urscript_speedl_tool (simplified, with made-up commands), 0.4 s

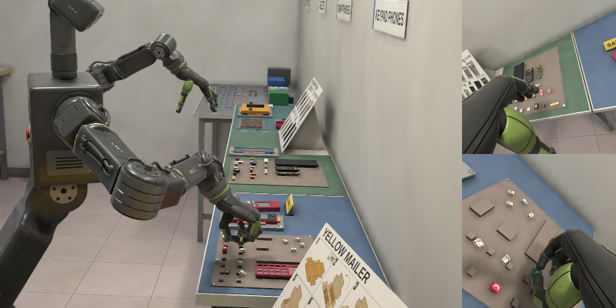R 41 581 1422, 0 100 0, 100 0 7, 0, tips 18 35 106, 19 55 108, 6 44 65, -10 41 58, -21 41 52. L -101 360 2012, 0 100 0, -95 0 -31, 96, tips 15 12 123, 21 -106 124, 4 -106 125, -13 -107 122, -28 -104 102. Base. Camera 1505, 1 24 97, 100 -3 0

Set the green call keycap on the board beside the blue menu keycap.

right: speedl(in_tool([0.191, 0.036, -0.010, 0.00, 0.00, 0.12]), a=5)
right: rq_move(255)
right: set_thumb([0.000, 0.000, 0.000])
right: set_index([0.000, 0.000, 0.000])
right: set_middle([0.000, 0.003, -0.001])
right: set_ring([0.000, 0.000, 0.000])
right: set_little([0.000, 0.002, 0.001])
left: speedl(in_tool([0.000, -0.002, 0.001, 0.00, 0.00, 0.00]), a=5)
left: rq_move(0)
left: set_thumb([0.000, 0.000, 0.000])
left: set_index([0.000, 0.000, 0.000])
left: set_middle([0.000, 0.000, 0.000])
left: set_ring([0.000, 0.000, 0.000])
left: set_little([0.000, 0.000, 0.000])
set_base([0.000, 0.000, 0.000])
